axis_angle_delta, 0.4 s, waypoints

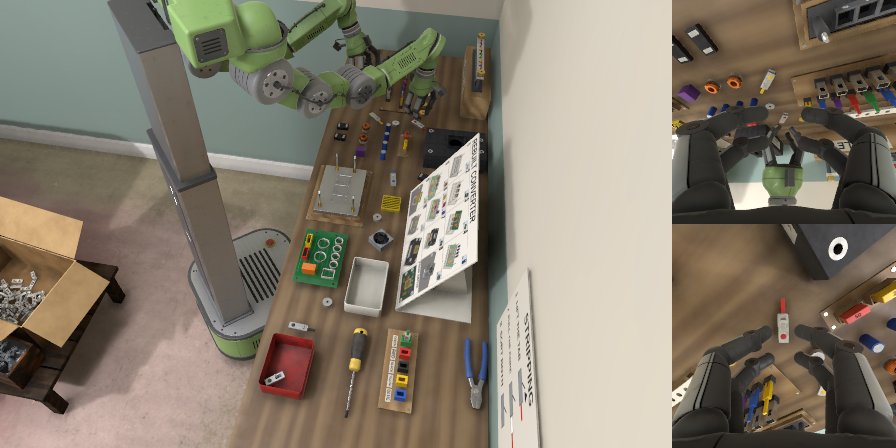R 666 -95 899, 0 0 -100, -97 -24 0, 23, tips 18 -20 147, 18 20 147, -18 20 147, -18 -20 146. L 567 64 982, 24 -39 -89, 85 52 0, 32, tips 18 24 131, 18 -23 131, -18 -24 131, -18 24 130. Base. Camera -272 -1143 1990, 32 54 -78, 86 -50 0

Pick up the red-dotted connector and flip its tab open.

right position: 0.3 -0.3 -4.6; rotation: -0.01 -0.04 -1.00 0.5; gripper: 2.3; index: 0.0 0.0 0.0; middle: 0.0 0.0 0.0; ring: 0.0 0.0 0.0
left position: 0.0 0.0 0.0; gripper: 3.2; thumb: 0.0 0.0 0.0; index: 0.0 0.0 0.0; middle: 0.0 0.0 0.0; ring: 0.0 -0.1 0.0
base: 0.0 0.0 0.0
